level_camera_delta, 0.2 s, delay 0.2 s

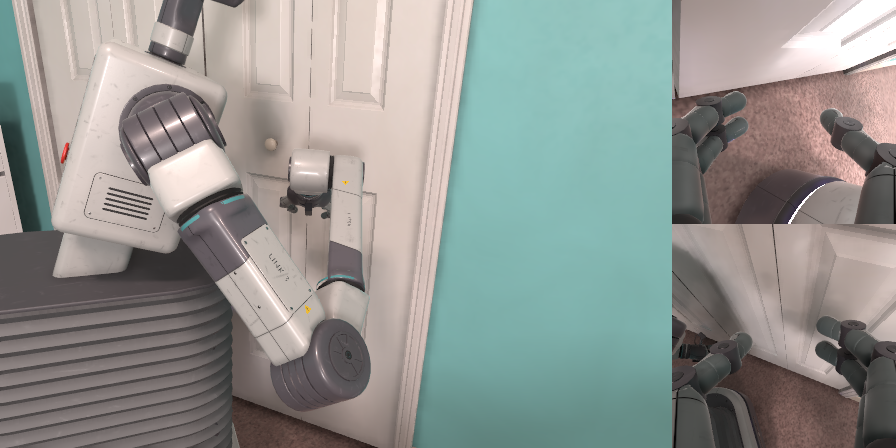R -45 361 1020, -2 60 80, 100 1 3, 53, tips 0 -35 146, 12 34 147, -12 35 147. L -328 891 1197, 75 65 14, 58 -54 -61, 61, tips 0 39 145, 12 -39 147, -12 -38 146. Camera 1153, 2 36 93, 100 -5 0

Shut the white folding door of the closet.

done
